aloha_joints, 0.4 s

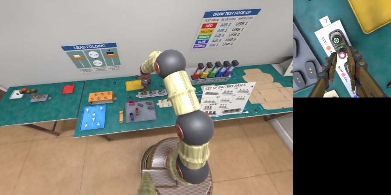R joints -19 32 30 79 0 39 125, 629 208 72, 0 0 -100, 96 -27 0, 22. Torso joints 255. Base. Camera 47 195 930, 51 0 -86, 1 -100 0
[-0.332, 0.550, 0.521, 1.385, 0.005, 0.676, 2.173, 0.16, 0.255, 0.000, 0.000, 0.000]

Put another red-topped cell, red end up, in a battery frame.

[-0.274, 0.439, 0.531, 1.475, 0.005, 0.687, 2.115, 0.21, 0.255, 0.000, 0.000, 0.000]
